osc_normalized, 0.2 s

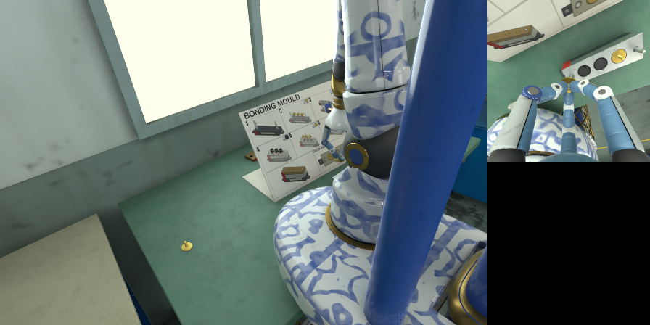R 264 -194 955, 0 3 -100, -83 -55 -1, 3, tips 0 -9 145, 9 5 146, -8 4 146. Base. Camera -137 398 1375, 72 -46 -52, -59 -79 -12

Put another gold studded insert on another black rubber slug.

[-0.064, -0.112, -0.140, -0.012, -0.002, -0.065, 1.00, 0.000, 0.000, 0.000, 0.000, 0.000, 0.000, 0.000, 0.000, 0.000, 0.000, 0.000, 0.000]
